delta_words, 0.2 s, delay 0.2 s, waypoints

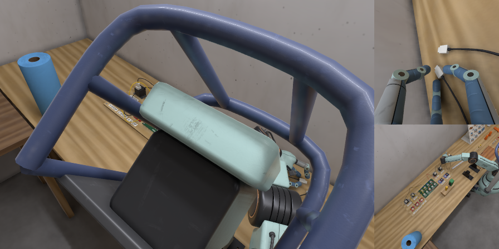R 471 795 562, 77 59 -22, -57 80 17, 30, tips 0 -23 147, 20 12 146, -21 12 146. Base. Camera 1679, 3 69 73, 100 -4 0

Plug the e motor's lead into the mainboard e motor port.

R right 6 down 2 near 2 cw 3t500500500i500500500m500500500 B500500500
